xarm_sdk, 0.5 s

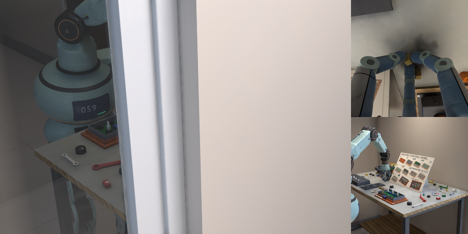R 418 446 23, 0 1 -100, 39 92 1, 13, tips 0 -16 147, 10 6 147, -13 8 147. Base. Camera 1956 -633 905, -80 41 -44, 47 88 -4
arm.set_servo_cartesian([418.2, 446.3, 23.1, 179.5, -0.2, 157.1])
arm.set_gripper_position(76)
arm.move_thumb(0.0, -15.9, 146.6)
arm.move_index(10.4, 5.7, 146.9)
arm.move_middle(-13.2, 7.8, 147.1)
base.move(0.0, 0.0, 0.0)

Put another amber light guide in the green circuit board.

arm.set_servo_cartesian([418.3, 446.3, 22.8, 179.5, -0.2, 157.2])
arm.set_gripper_position(0)
arm.move_thumb(0.0, -10.7, 144.8)
arm.move_index(6.2, 4.1, 144.5)
arm.move_middle(-6.6, 3.3, 144.5)
